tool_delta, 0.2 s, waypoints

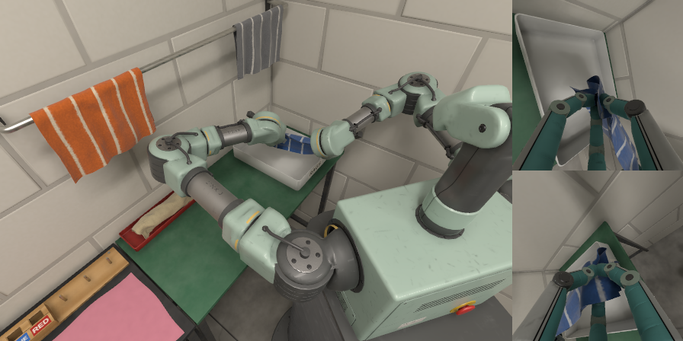R 236 635 729, 25 67 70, -23 74 -63, 0, tips 0 -6 147, 6 1 146, -9 7 149. L 56 627 792, 18 67 72, 16 -74 65, 3, tips 0 9 147, 8 -6 146, -7 -7 148. Base. Camera 1625, -2 72 70, 100 3 0

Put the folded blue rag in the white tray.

R501500498500500500550t500533474i463481462m541475458 L500500498500500500542t500467475i465522465m539525459 B517504462
